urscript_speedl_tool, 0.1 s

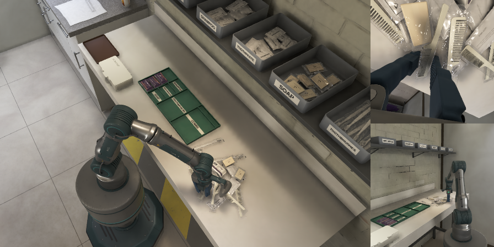R 104 1410 607, 11 99 -6, 86 -12 -50, 25. Base. Camera 1422, 0 81 58, 100 0 0

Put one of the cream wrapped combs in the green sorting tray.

speedl(in_tool([0.001, -0.005, 0.002, -0.04, 0.00, 0.00]), a=5)
rq_move(188)
set_base([0.000, 0.000, 0.00])
